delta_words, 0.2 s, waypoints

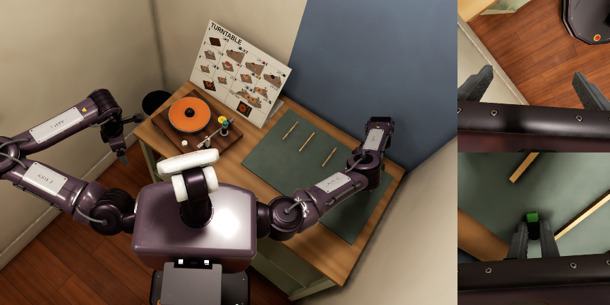R 631 1272 640, 0 100 0, -98 0 -20, 15. L -321 1105 595, 0 100 0, 32 0 -95, 110. Base. Camera 1293, 5 88 47, 100 -6 0

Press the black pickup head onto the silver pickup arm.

R away 1 tipaway 0 close 8 L left 1 tipaway 0 B499501500
